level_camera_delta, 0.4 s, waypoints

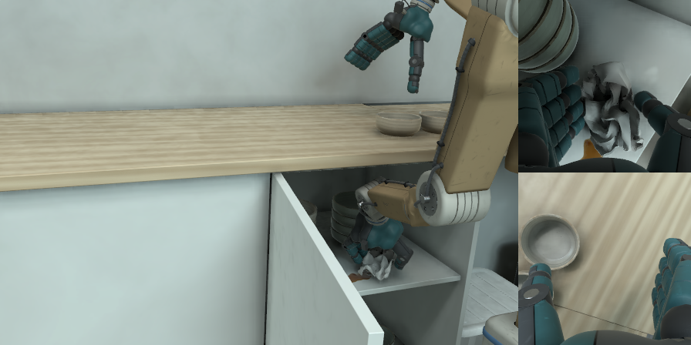R 345 142 1448, -43 90 -6, -68 -28 67, 156, tips 0 -96 181, 43 93 184, 14 93 184, -14 93 184, -43 93 184. L 351 626 1327, 24 81 53, 79 16 -59, 78, tips 0 58 180, 43 -45 183, 14 -45 183, -14 -45 183, -43 -45 183. Camera 1164, 1 29 96, 100 -3 0

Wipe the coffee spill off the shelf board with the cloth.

R499500500500500500500i500500500m500500500r500500500l500500500 L441501485500500500485t500494500i500503500m500503500r500503500l500503500
